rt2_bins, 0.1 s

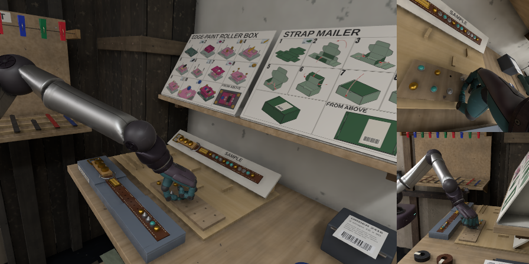R 586 -188 14, 0 0 -100, 90 -43 0, 2, tips 18 33 106, 19 58 108, 6 44 70, -10 40 63, -21 39 56. Base. Camera 207 -605 402, 69 66 -30, 71 -70 8

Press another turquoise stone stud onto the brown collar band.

0 128 129 131 128 128 128 255 128 128 128 128 127 128 128 128 128 128 128 127 128 128 127 128 128 128
